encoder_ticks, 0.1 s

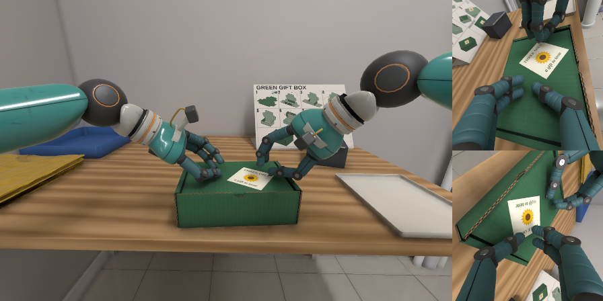R joints 60 51 -49 93 74 -49 -8, 587 -92 103, 44 56 -70, 38 59 71, 11, tips 0 -13 145, 12 15 147, -12 15 147. L joints 58 37 -42 81 82 -49 32, 600 24 93, 36 -72 -60, -91 -13 -39, 11, tips 0 15 145, 12 -14 146, -12 -14 146. Torso joints 481. Base. Head 0 18. Camera 201 0 260, 95 0 -31, 0 -100 0
2733,2623,1486,3109,2886,1494,1955,11,0,-13,145,12,15,147,-12,15,147,2706,2471,1571,2967,2976,1495,2408,11,0,15,145,12,-14,146,-12,-14,146,481,0,0,2048,2047,2253

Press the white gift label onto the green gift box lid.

2733,2624,1487,3105,2893,1495,1946,13,0,-15,145,12,15,147,-12,15,147,2704,2468,1567,2963,2973,1494,2408,23,0,26,148,12,-14,146,-12,-14,147,481,0,0,2048,2047,2254
